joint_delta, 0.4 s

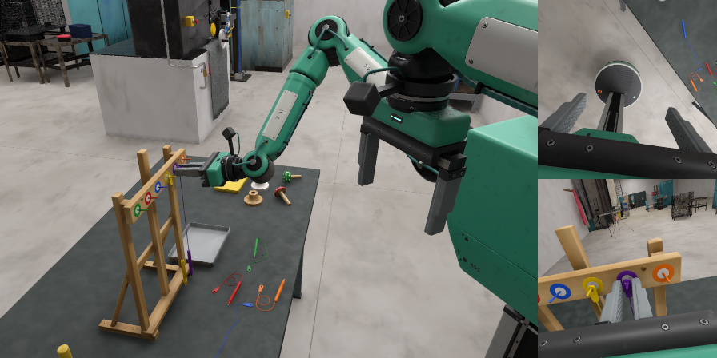R joints -15 118 -24 119 -6 -64 -41, 543 -655 417, 78 -61 -15, -62 -78 -2, 14. L joints 130 14 -87 95 -50 98 -95, 424 -35 653, 0 0 -100, 0 -100 0, 110. Torso joints 788. Camera 752 264 914, -39 -78 -50, -89 45 1

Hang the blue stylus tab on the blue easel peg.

R504500496507498493501515
